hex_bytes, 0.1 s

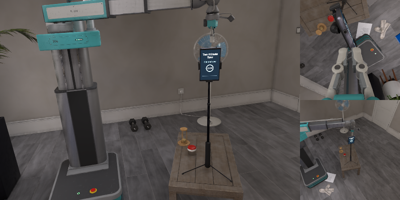R 316 77 1179, 0 100 0, -46 0 -89, 5. Camera 1295, -2 31 95, 100 6 0

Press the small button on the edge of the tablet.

6E784380A8008008005CC
